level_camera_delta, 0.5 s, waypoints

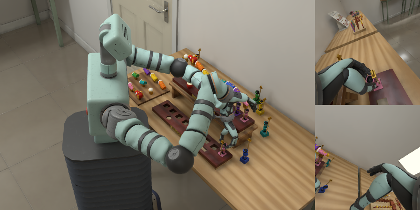R 294 988 1057, 17 98 2, 98 -17 12, 81, tips 13 -10 103, 20 89 104, 5 90 105. L 279 1292 1168, -35 92 -14, -78 -21 59, 15, tips 13 -25 104, 20 -53 105, 5 -52 104. Base. Camera 1381, -1 67 74, 100 2 0

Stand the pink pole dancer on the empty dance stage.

R500500500500500500500t500500500i500500500 L500501500500500500503t500502500i500499500m500499500 B500500500
